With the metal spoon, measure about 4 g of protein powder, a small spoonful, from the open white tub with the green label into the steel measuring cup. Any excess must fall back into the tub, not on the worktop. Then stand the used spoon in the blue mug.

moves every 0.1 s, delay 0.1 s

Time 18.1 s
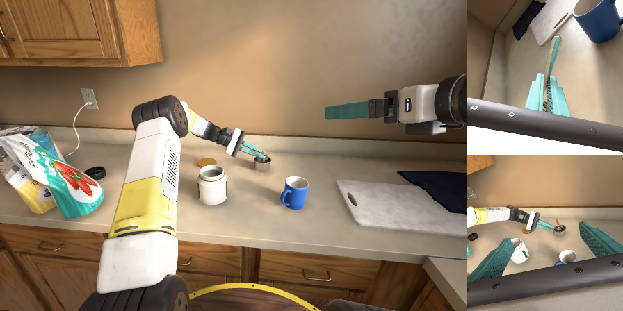C527 R561531350468532589594500534110e554513206 L533603442592539493462579452008e458542366

hold
hold
hold
hold
hold
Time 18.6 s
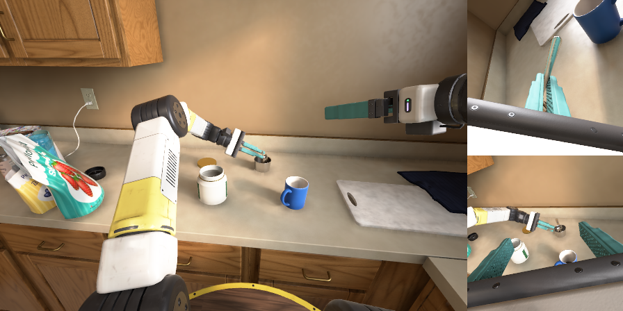C527 R561531350468532589594500534110e554513206 L533603442592539493462579453008e458542366

L500493498499500500500
L502485497499500501500
L505475492497498503500
L510468485493497505500
L516464475489495509500
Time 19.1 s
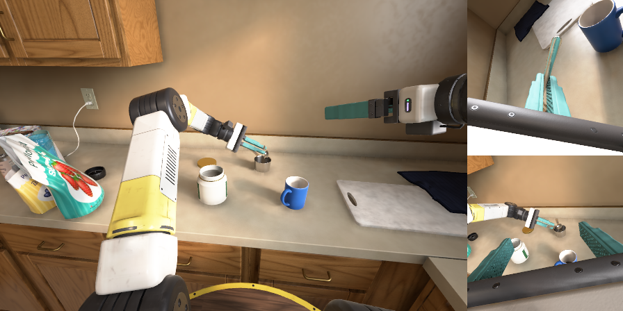C527 R559530356469532589594500533110e551511212 L534592444590543492460575447008e458532368

L521465468487494511500
L524468462485493513500
L526473459483493514500
L528478457482492514500
L529483457482492514500
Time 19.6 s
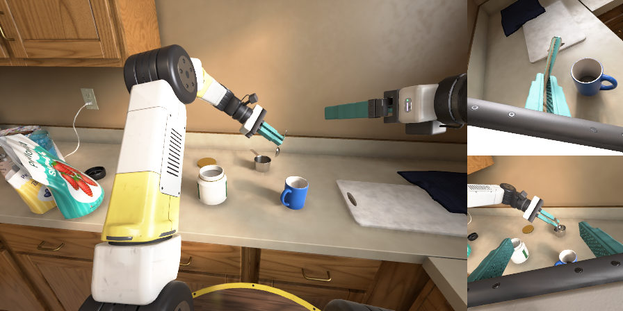C527 R561531350468533589594500534110e554512207 L549578418578561489455544422008e471513344

L529488458483492514500
L528494460483492514500
L524500465484493513500
L520505471486494511500
L513508481490495508500
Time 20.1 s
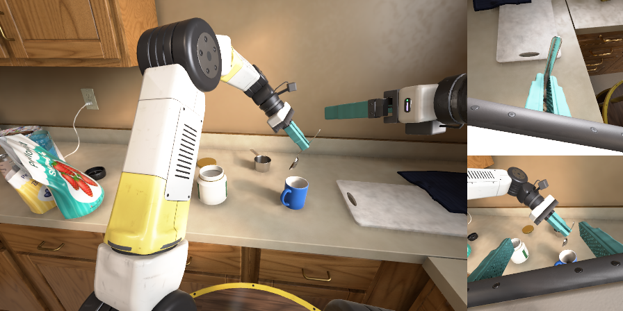C527 R561531351468532589594500534110e554512207 L563576399564574478461507408008e483507336

L507507489494497505500
L503503494
hold
hold
hold
hold
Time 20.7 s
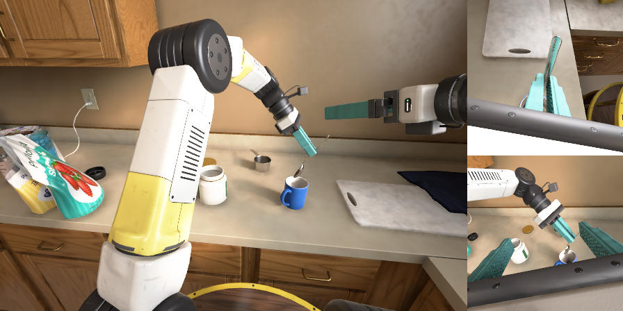C527 R561531350468532589594500534110e554512207 L565578396561576476463500407008e485507336

hold
L498499500
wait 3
L499504499
L499510499
L498520500
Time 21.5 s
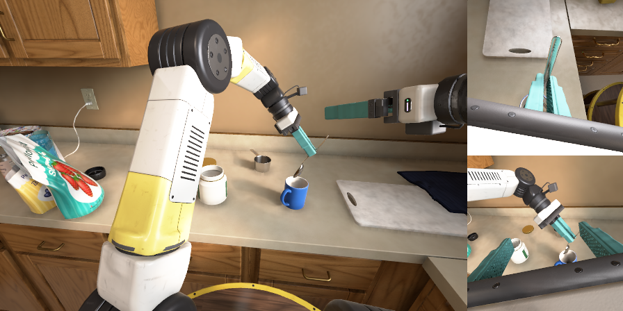C527 R561531351468532589594500534110e554512207 L565580396561576476463500407008e485508336

L498528500e506507508
L497532500
L497532500500500501500
L497529500500500502500
L497525500501500502500
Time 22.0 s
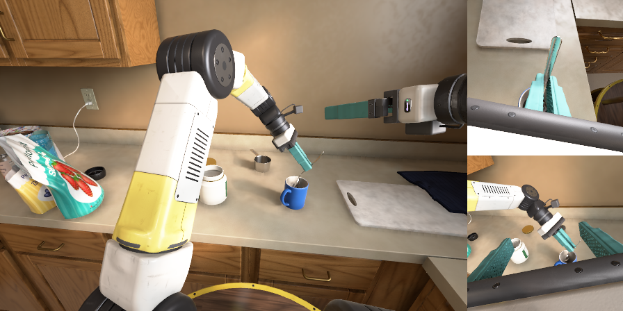C527 R561531351468532589594500534110e554512207 L564596397560576475463499407008e487512341

L497519500502500502500
L498514499501500502500
L499509499501500502500
L499505499
hold
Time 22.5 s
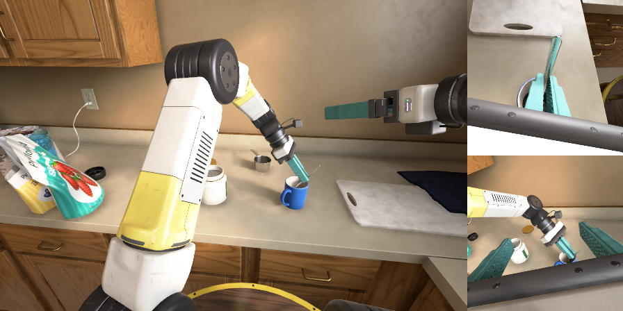C527 R561531350468532589594500534110e554512206 L564605397557578477463500407008e489513342

hold
hold
L499499499500500500516
hold
hold
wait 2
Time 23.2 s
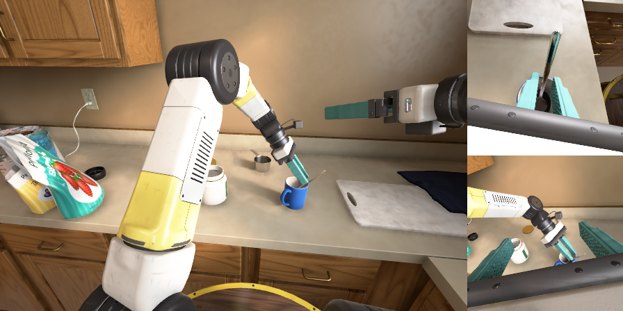C527 R561531350468532589594500534110e554512207 L564605397557579477463500407024e489513342

hold
hold
hold
L498497500500500500540
L497493500500500500540
L495486501500500500540
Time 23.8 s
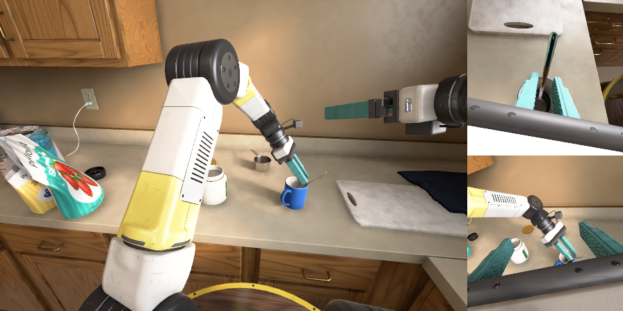C527 R561531351468532589594500534110e554512207 L563604397557579477463499407024e488513342

L493479501500500500540
L490471503500500500540
L488465503500500500540
L487459504500500500531
L487457504
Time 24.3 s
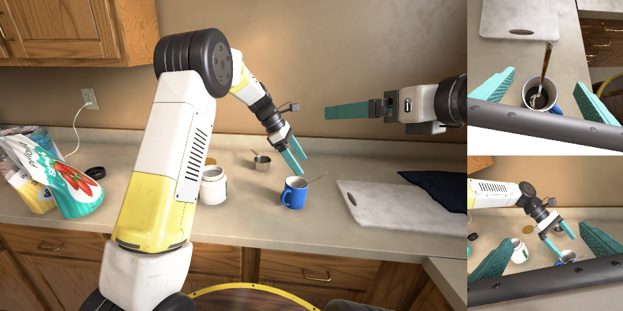C527 R561531350468532589594500534110e554512206 L558587399557579477463499407110e485509338

L489460503500500500500
L491467502
L493477501
L495486501
L498493500
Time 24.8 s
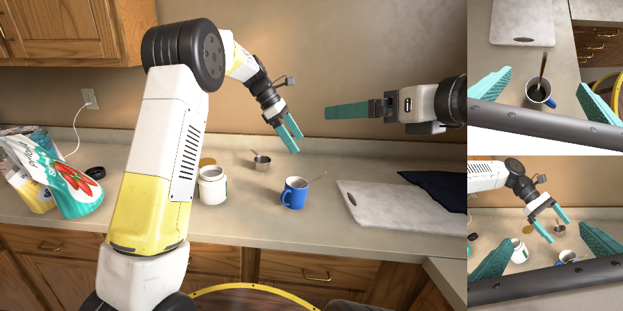C527 R561531351468532589594500534110e554512207 L554572401557579477463500407110e483507336

hold
hold
hold
hold
hold
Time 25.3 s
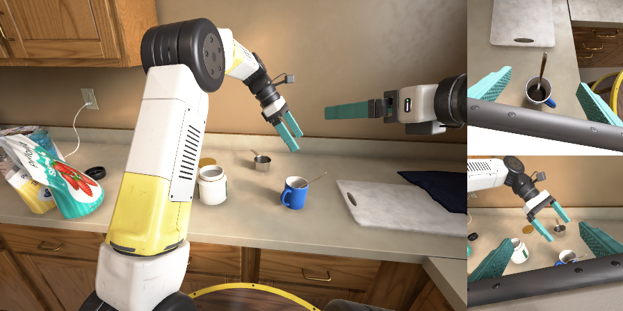C527 R561531351468532589594500534110e554512207 L554571401557579477463499407110e483507336

hold
hold
hold
hold
hold
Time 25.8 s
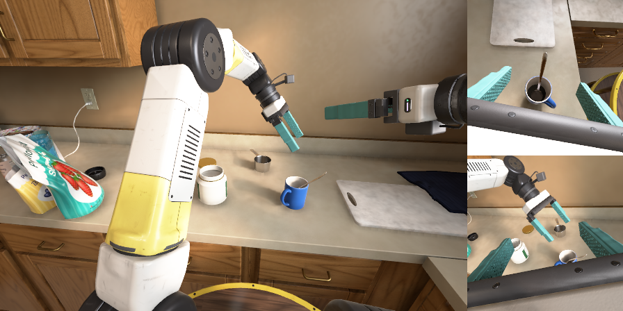C527 R561531351468532589594500534110e554512207 L554571401557579477463499407110e483507336

done
